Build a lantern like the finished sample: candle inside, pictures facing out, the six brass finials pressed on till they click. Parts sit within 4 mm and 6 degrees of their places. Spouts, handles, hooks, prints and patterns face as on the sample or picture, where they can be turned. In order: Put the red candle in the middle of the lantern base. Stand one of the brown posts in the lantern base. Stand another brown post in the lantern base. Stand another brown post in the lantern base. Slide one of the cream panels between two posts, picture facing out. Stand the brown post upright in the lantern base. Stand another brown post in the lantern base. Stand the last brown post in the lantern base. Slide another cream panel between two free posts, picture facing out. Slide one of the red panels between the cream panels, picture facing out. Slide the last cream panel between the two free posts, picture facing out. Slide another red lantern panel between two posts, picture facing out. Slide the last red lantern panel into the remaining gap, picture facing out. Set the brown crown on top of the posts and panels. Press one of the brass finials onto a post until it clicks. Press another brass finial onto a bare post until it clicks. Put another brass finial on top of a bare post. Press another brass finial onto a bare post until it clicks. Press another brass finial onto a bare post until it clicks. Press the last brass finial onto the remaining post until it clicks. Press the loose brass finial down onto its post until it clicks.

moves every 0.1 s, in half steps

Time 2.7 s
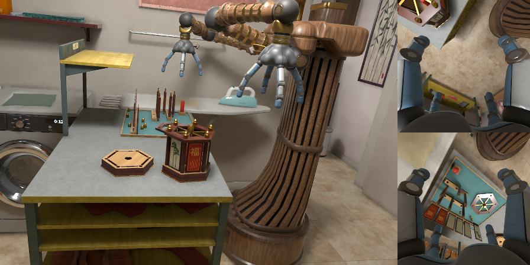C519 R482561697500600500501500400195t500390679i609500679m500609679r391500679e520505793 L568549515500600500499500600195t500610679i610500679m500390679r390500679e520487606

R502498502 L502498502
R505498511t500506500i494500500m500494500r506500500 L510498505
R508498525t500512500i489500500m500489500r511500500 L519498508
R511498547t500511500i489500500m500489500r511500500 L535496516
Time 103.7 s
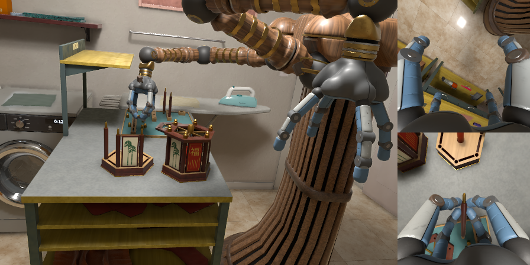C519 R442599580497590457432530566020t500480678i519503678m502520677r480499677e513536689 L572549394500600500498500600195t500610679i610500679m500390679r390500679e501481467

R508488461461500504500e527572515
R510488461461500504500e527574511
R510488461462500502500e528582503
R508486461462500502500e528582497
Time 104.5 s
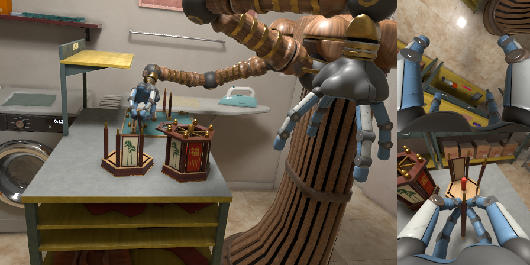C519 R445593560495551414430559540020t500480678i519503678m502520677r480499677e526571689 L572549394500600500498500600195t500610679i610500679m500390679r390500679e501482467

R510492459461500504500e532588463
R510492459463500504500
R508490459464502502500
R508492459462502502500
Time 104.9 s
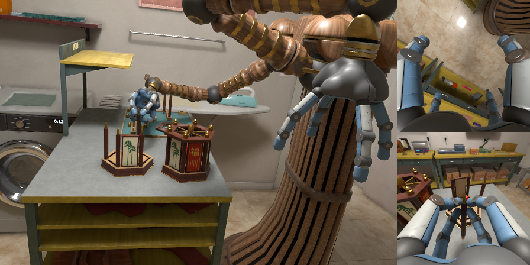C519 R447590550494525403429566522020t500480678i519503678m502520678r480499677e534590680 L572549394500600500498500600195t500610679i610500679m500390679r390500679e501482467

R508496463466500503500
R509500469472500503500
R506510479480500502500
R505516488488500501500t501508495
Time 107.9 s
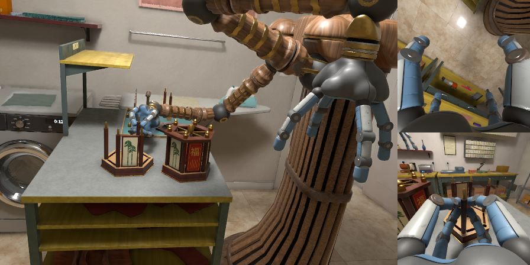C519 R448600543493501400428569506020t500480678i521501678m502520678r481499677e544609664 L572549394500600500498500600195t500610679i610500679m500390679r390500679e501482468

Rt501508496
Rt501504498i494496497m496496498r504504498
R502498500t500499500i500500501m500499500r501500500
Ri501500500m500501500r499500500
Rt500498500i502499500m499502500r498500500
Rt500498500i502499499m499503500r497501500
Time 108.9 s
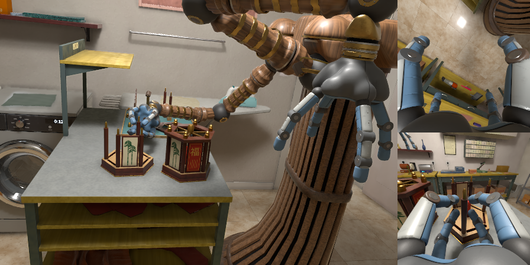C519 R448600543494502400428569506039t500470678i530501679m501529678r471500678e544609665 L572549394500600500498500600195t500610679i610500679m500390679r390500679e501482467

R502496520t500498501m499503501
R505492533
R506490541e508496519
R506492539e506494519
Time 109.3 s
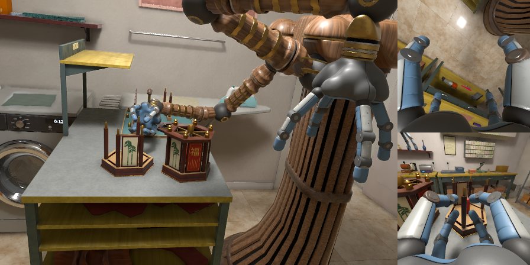C519 R449599550493502400428569506042t500469679i531500679m500531679r470500678e546609667 L572549394500600500498500600195t500610679i610500679m500390679r390500679e501482467

R505492535e505496515
R504494524e501496508
hold
hold
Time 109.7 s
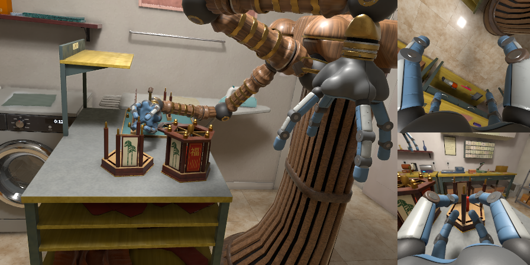C519 R449598554493502400428569506042t500469679i531500679m500531679r470500678e547608670 L572549394500600500498500600195t500610679i610500679m500390679r390500679e501482468

hold
hold
R503486510t500506500i496500500m500495500r504500500
R504472524
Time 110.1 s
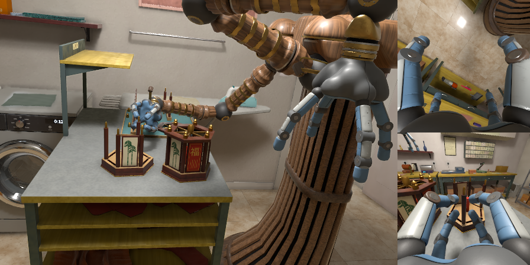C519 R449596556493502400428569506038t500472679i529500679m500529679r471500679e547608670 L572549394500600500498500600195t500610679i610500679m500390679r390500679e501482468

R505458547506500501500t500506499i495500500m500494499r504500500
R507450569510500501500i495500500r504500500
R507454589518500500500t500503498i496500498m500495498r504500498e499446570
R508466601524500498500t500501500i498500500m500498500r501500500e498432582
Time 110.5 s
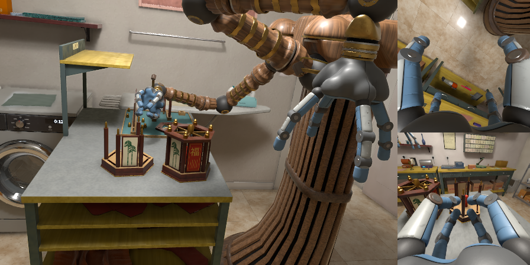C519 R450587572493513401428568514027t500477678i524500678m500524678r476500678e548601682 L572549394500600500498500600195t500610679i610500679m500390679r390500679e501482467

R509478607530498497500t500501500i498500499m500498499r502500499e500426580
R509488605532498497500t500503499i494500498m500495498r505500498e501424572
R507490605532498497500t500499501i500500501m500501501r500500501e503422567
R509490605532498497500t500501500i499500500m500499500r501500500e504420563
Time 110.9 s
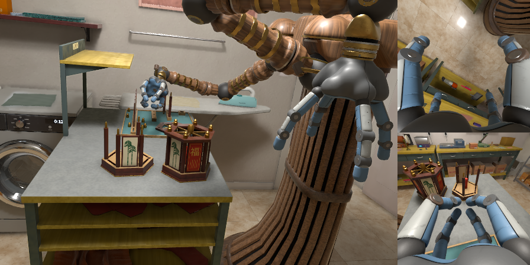C519 R451585596493536407429564530024t500478678i522500678m500522678r478500678e550584699 L572549394500600500498500600195t500610679i610500679m500390679r390500679e501482467

R509490605534500497500t500498501i503500502m500503502r498500502e504420557
R507490605534500497500e503420551
R507488605534498497500e502418544
R508488603534498497500e502422538
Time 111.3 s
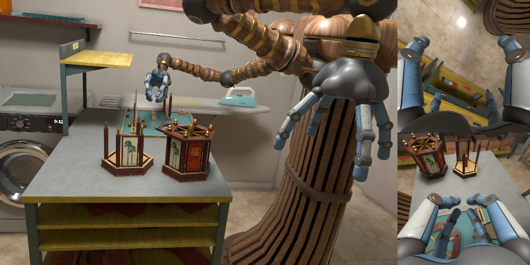C519 R453584621494559419430556546027t500476679i523500679m500523679r476500679e553567711 L572548394500600500498500600195t500610679i610500679m500390679r390500679e501482467

R508490603532498497500e505422535
R508492603532500497500e505424531
R510490603534500497500e505424527
R510490603534498497500e504426522
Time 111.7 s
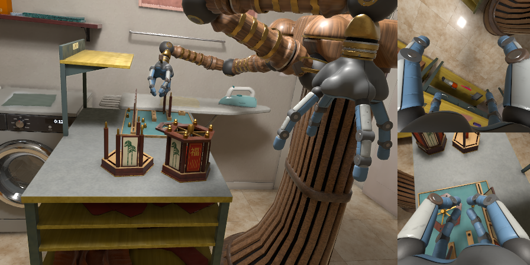C519 R454583645495577437431544558027t500476679i523500679m500523679r476500679e556550718 L572548394500600500498500600195t500610679i610500679m500390679r390500679e501482468

R508490603534500497500e502428518
R508492601534500497500e503432514
R508492601534500497500e499436510
R508492603534500497500e501438508
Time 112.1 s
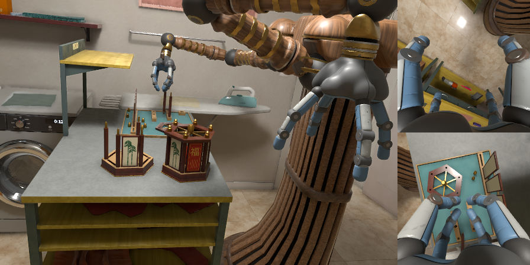C519 R456582669497591458432529568027t500476679i523500679m500523679r476500679e558536723 L572548394500600500498500600195t500610679i610500679m500390679r390500679e501482468

R508492601534500497500e501440506
R508492601534500497500e502444504
R508492601534500497500
R508492599534500497500
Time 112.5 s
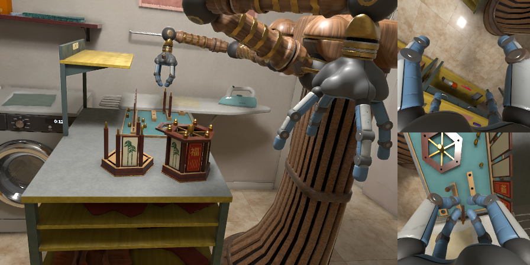C519 R457581694499598482433512573027t500476679i523500679m500523679r476500679e560524724 L572548394500600500498500600195t500610679i610500679m500390679r390500679e501482468

R507494587532498497500e496460498
R507496573526500499500e498466500
R505504547518500500500
R504514522510500499500
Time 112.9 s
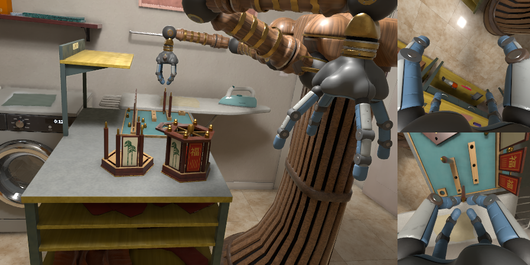C519 R458581708500600499432501574027t500476679i523500679m500523679r476500679e562517725 L572548394500600500498500600195t500610679i610500679m500390679r390500679e501481468

R501516506
hold
hold
hold
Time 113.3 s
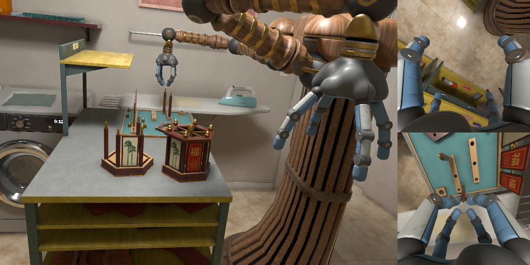C519 R458582709500600500432500574027t500476679i523500679m500523679r476500679e561518724 L572548394500600500498500600195t500610679i610500679m500390679r390500679e501481467

hold
hold
R502498496
R503498494
hold
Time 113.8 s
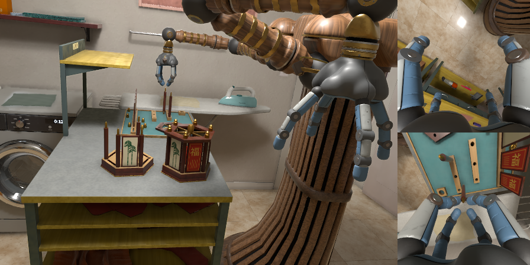C519 R458583709500600500432500574027t500476679i523500679m500523679r476500679e561518724 L572548395500600500498500600195t500610679i610500679m500390679r390500679e501481467

hold
hold
R504514498
R504530498
R504544498
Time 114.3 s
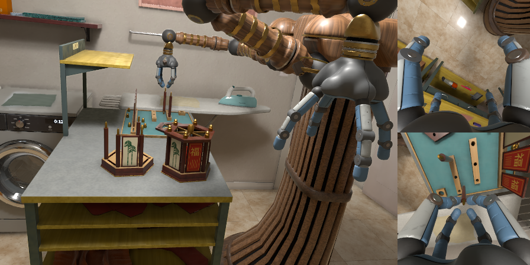C519 R458586708500600500432501574027t500476679i523500679m500523679r476500679e562520725 L572548394500600500498500600195t500610679i610500679m500390679r390500679e501481467

R502548498e496522500
R502544498
R502532498
R502516498
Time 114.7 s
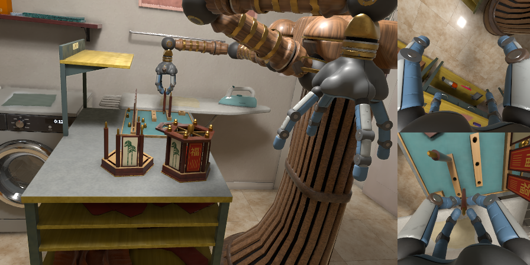C519 R458596709500600500432501574027t500476679i523500679m500523679r476500679e562525725 L572548395500600500498500600195t500610679i610500679m500390679r390500679e501482468

R502504498
hold
hold
Rt500505500i494500500m500494500r506500500
Rt500511500i489500500m500489500r511500500
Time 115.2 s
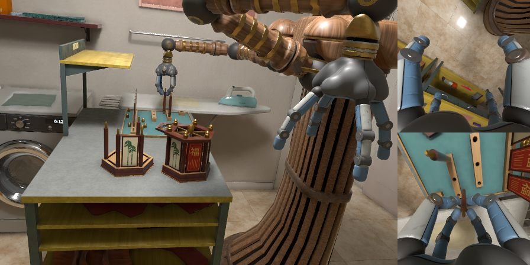C519 R458597708500600500432500574026t500477679i523500679m500523679r477500679e562525725 L572548394500600500498500600195t500610679i610500679m500390679r390500679e501482468

Rt500505498i491500496m500491496r508500496
Rt500501500i498500499m500498499r502500499
Rt500504498i494500497m500494497r506500497
Rt500513494i481500490m500481490r519501490
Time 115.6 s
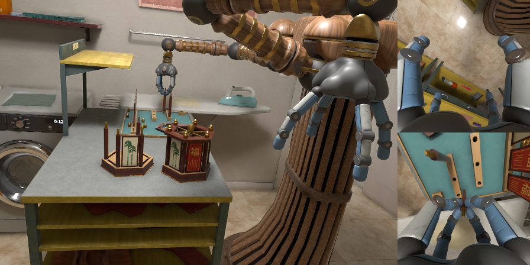C519 R458597709500600500432500574015t500482678i517500678m500517678r483499678e562525725 L572548395500600500498500600195t500610679i610500679m500390679r390500679e501482468

Rt500521488i469500481m500470481r531501481
Rt500523486i467500477m500467477r533501477
Rt500522486
hold
